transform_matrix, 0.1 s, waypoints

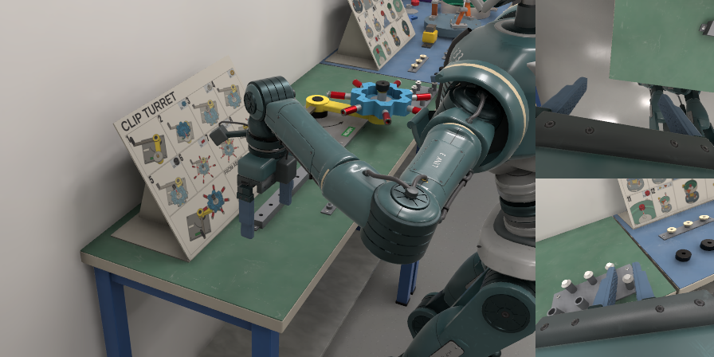R 371 -666 52, 93 -18 -31, -18 -98 1, 25. L 301 418 181, 1 0 -100, 0 -100 0, 110. Base. Camera -200 1233 798, 45 -74 -50, -85 -53 1
right matrix: 0.306 -0.183 0.934 0.371 -0.042 -0.983 -0.179 -0.666 0.951 0.015 -0.308 0.052; gripper: 0.025
left matrix: 1.000 0.001 0.008 0.301 0.001 -1.000 -0.002 0.418 0.008 0.002 -1.000 0.181; gripper: 0.110
base: 0.000 0.000 0.000

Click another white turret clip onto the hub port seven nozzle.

right matrix: 0.305 -0.185 0.934 0.375 -0.047 -0.983 -0.180 -0.667 0.951 0.011 -0.308 0.047
left matrix: 1.000 0.002 0.001 0.302 0.002 -1.000 -0.001 0.417 0.001 0.001 -1.000 0.181
